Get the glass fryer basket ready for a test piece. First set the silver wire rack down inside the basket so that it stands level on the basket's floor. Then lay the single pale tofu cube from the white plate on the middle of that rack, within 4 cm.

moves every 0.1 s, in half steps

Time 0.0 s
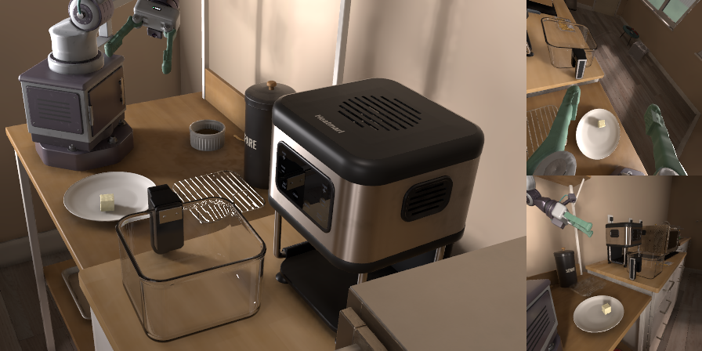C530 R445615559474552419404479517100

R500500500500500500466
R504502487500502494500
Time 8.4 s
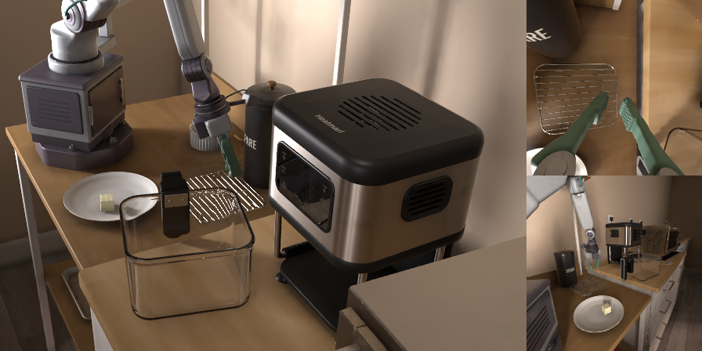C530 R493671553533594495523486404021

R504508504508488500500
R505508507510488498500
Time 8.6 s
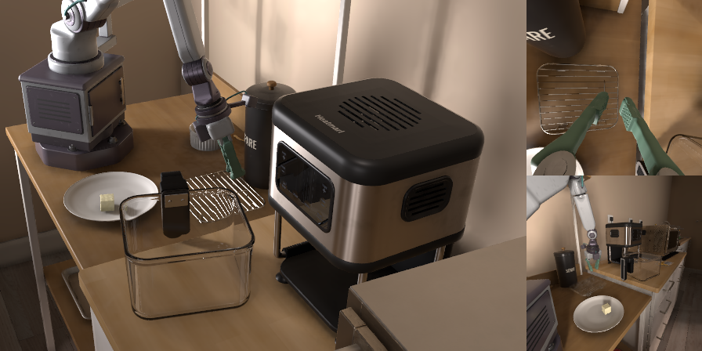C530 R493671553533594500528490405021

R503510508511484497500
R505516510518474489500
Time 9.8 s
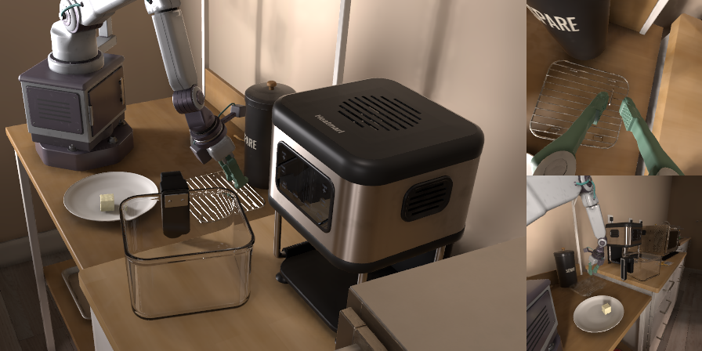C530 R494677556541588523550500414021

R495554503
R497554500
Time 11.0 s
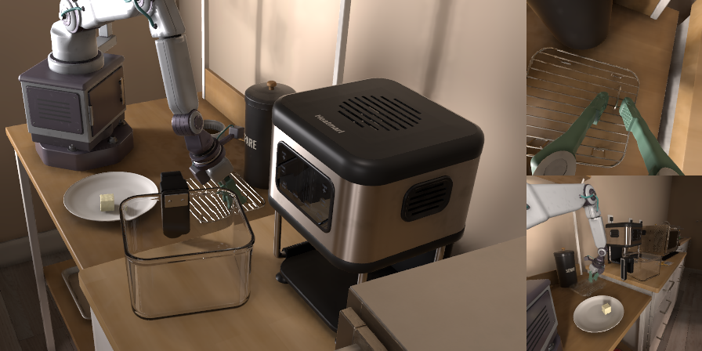C530 R493689556541588524550500414020

R500506500500500500490
R500506500500500500483
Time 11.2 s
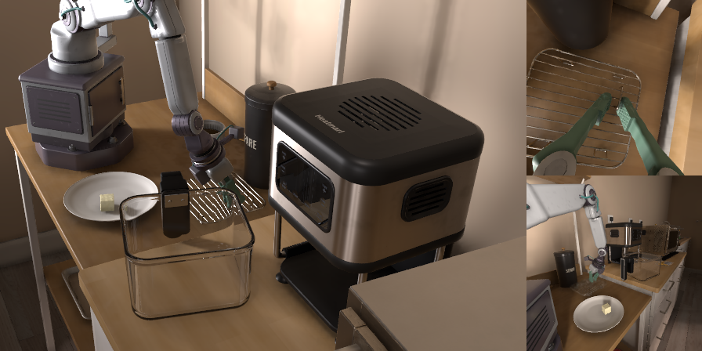C530 R494690556541588524550500414009

hold
R500504500
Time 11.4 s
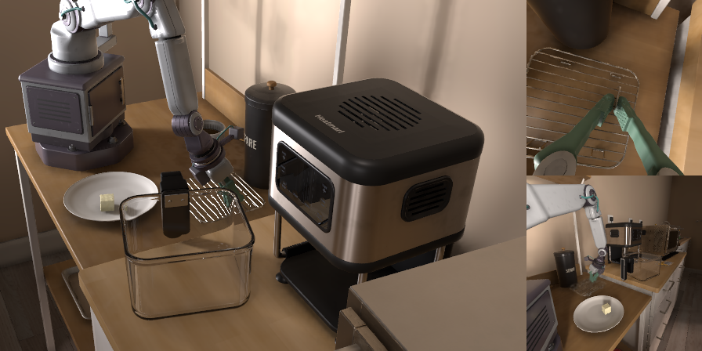C530 R493690556541588524550500414003

hold
R500496500
R500484500
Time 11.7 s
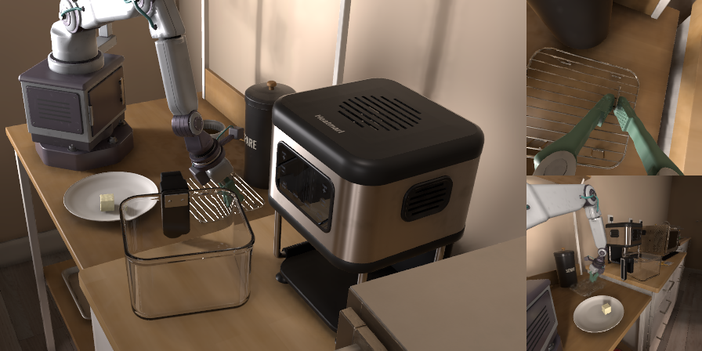C530 R493690556541588524550500414003

R500466500
R497452500
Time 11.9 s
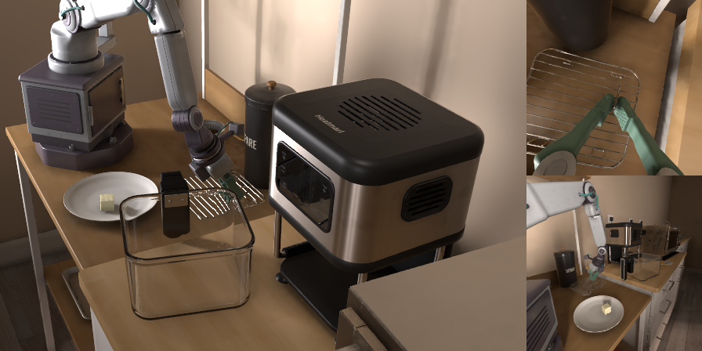C530 R493687556541588524550500414003

R491434495500504500500
R486418485500514500500
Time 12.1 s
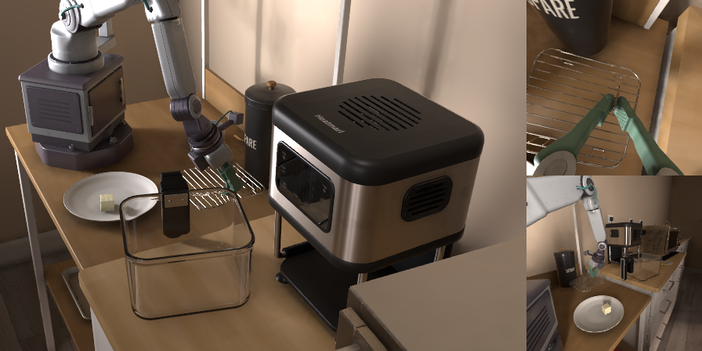C530 R493679556541588523549500413003

R483416471500528500500
R479430460500542500500
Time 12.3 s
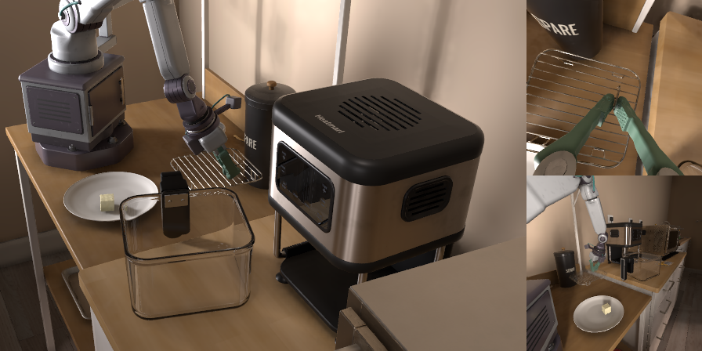C530 R491670553543588518540499408003

R484448458499552501500
R491462459499554501500
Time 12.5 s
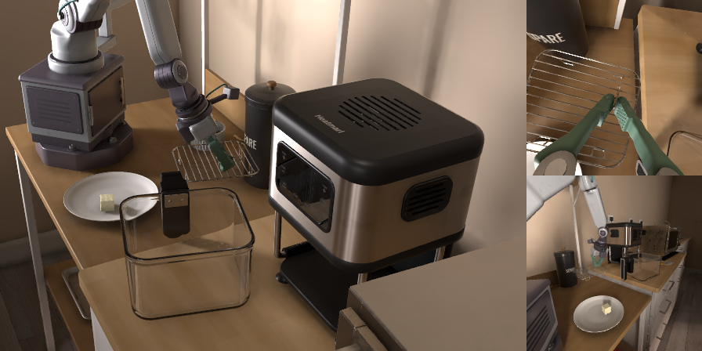C530 R489665549545588512527499404003

R495470466500554500500
R497474473503554497500
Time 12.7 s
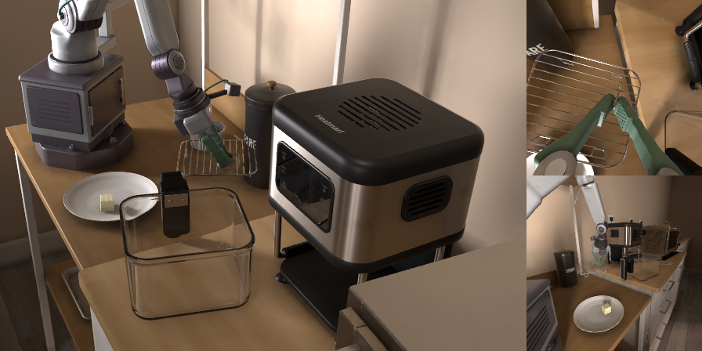C530 R488660544546589499501499400003

R499478477503554497500
R499480477501554499500
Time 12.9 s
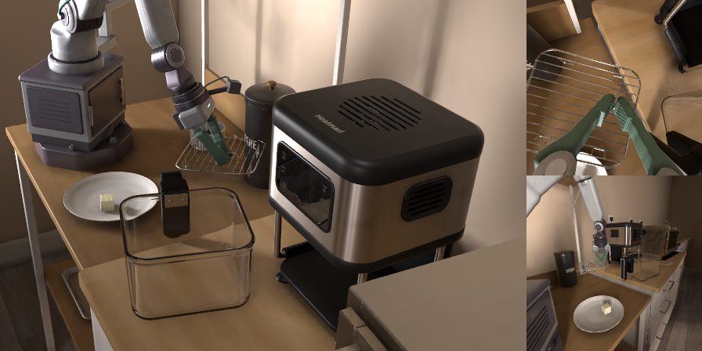C530 R488658541546588490480500402003

R496482475500554497500
R490482472500554497500
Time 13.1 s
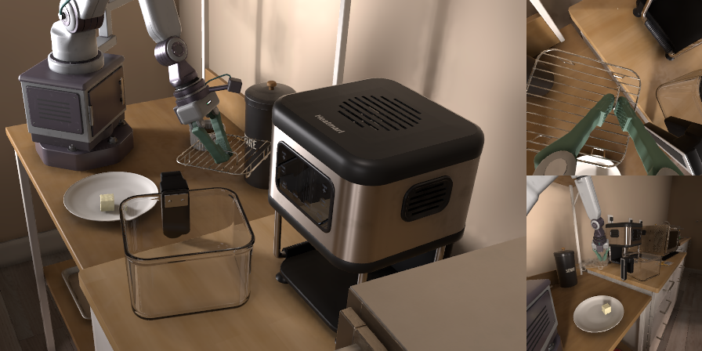C530 R488656539545588483465500406003

R487482472501552499500
R486480474500546500500
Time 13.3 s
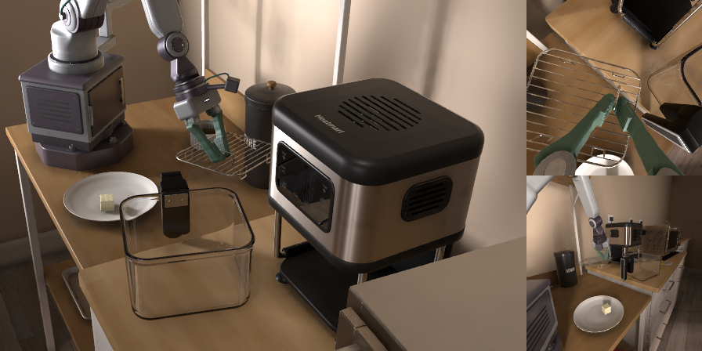C530 R487654535540588472442500418003

R486482474500542500500
R484478470500542500500
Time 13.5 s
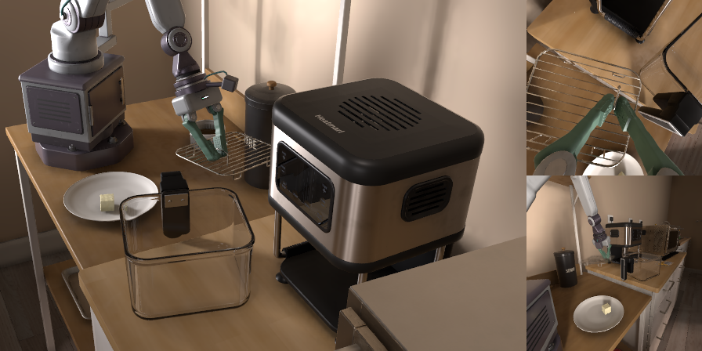C530 R485652532534587466430500429003

R481472464500542500500
R481466459503540500500
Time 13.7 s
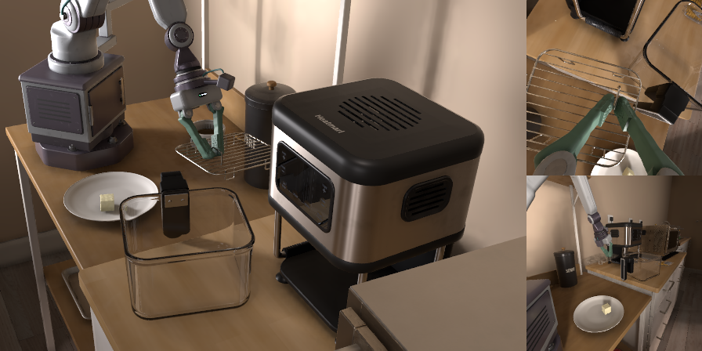C530 R483649528529587460419499441003

R483462453504530501500
R484456446503524500500
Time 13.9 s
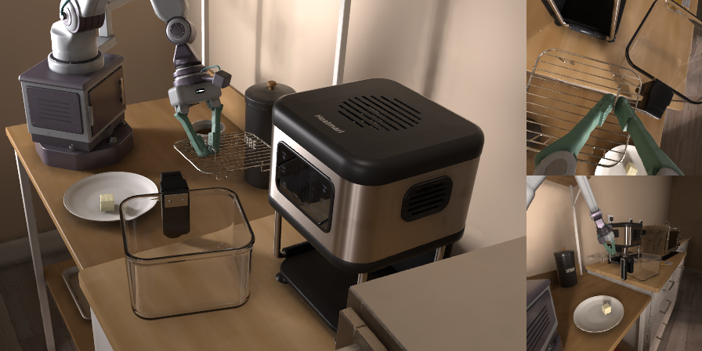C530 R481645523523588458413499451003

R481462434501516499500
R471474412
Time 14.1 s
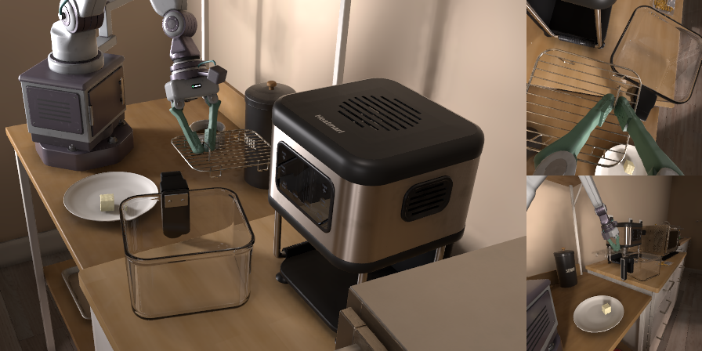C530 R479641516520588457410500457003

R456484399501502501500
R439490400502504504500
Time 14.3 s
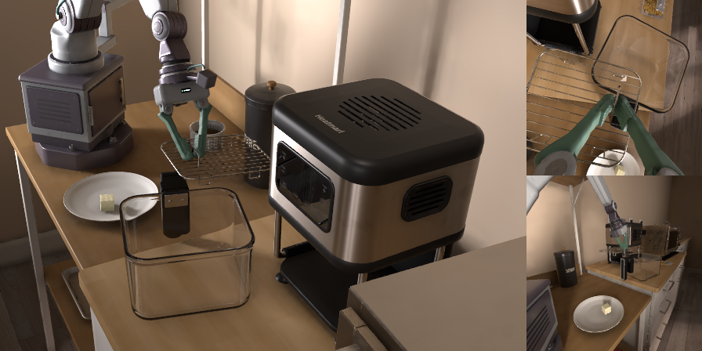C530 R475639505520588458409500458003

R439492403502508504500
R459488402499514499500
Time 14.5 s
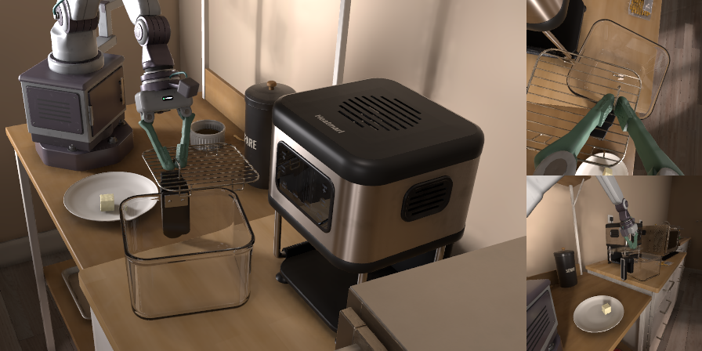C530 R468638495517589458408499460003

R481486408496516496500
R497488419497514497500
